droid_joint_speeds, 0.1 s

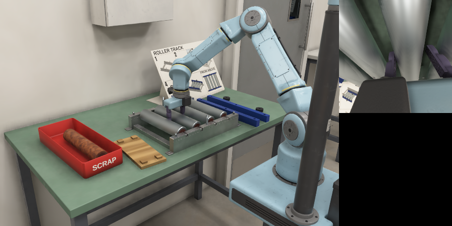R joints 18 39 45 107 -53 58 -150, 539 108 58, 1 -2 -100, 0 100 -2, 59. Torso joints 479. Base. Camera -399 951 589, 71 -59 -38, -64 -77 -1

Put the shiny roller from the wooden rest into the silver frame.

[0.11, -0.21, 0.12, -0.11, 0.15, 0.30, -0.23, 0.18, 0.000, 0.000, 0.000, 0.00]
